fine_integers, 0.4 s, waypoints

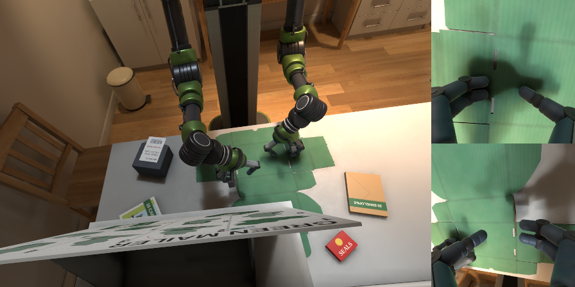R 631 -35 90, -1 21 -98, 4 -98 -21, 48, tips 0 -33 129, 12 32 131, -12 31 131. L 517 140 5, 18 1 -98, 3 -100 -1, 45, tips 0 32 129, 12 -30 130, -12 -30 130. Base. Camera 965 -42 806, -55 -9 -83, 3 99 -12
63139,-3549,9042,-29339,-552,53,4757,0,-3285,12905,1151,3214,13088,-1152,3150,13093,51717,14016,467,-31205,-537,-2794,4497,0,3222,12911,1151,-2969,13030,-1152,-3001,12997,0,0,0

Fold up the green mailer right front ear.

56048,-8465,8147,-29312,-390,89,4784,0,-3289,12898,1152,3174,13096,-1152,3126,13091,51554,14028,-209,-31250,-566,-2790,4926,0,3386,12962,1151,-2984,13024,-1151,-3474,13393,-4,-4,-1
